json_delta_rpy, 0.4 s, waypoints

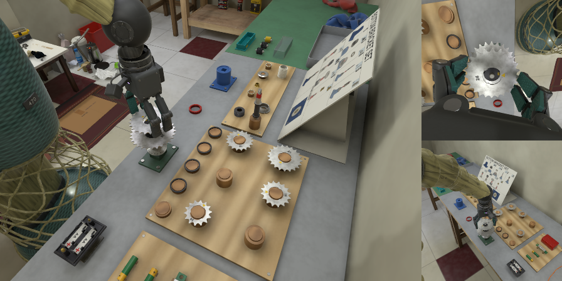R 622 -99 134, -1 1 -100, -74 67 1, 97. Camera 838 -535 546, -10 68 -73, 99 14 -1

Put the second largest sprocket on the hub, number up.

{"arm": {"position": {"x": -0.1, "y": -0.2, "z": -33.1}, "grip": 0.75}}
